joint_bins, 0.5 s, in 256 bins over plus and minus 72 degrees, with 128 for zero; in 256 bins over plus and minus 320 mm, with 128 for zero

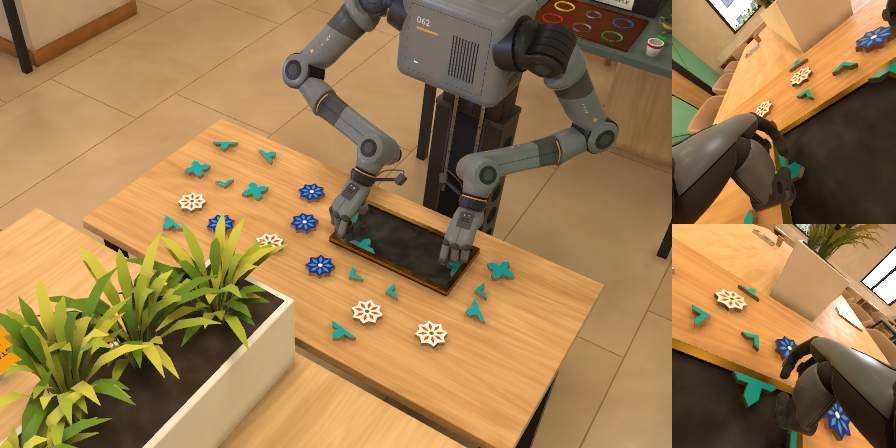R joints 24 39 -75 116 -4 -81 95, 432 -39 41, -1 6 -100, 99 -16 -2, 9, tips 17 28 108, 25 63 109, 6 44 69, -13 41 61. L joints -30 29 -34 129 -23 -66 53, 352 205 42, -2 3 -100, -98 -21 2, 7, tips 17 -30 108, 25 -63 109, 6 -44 68, -13 -41 61. Torso joints 737. Base. Camera 1612 746 1364, -60 -43 -67, -60 80 3

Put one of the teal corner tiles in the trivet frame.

108 161 141 149 126 128 143 36 128 129 128 128 128 128 128 128 129 128 128 129 147 133 122 127 147 129 108 17 128 128 128 128 128 128 128 128 130 128 128 130 128 128 128 128
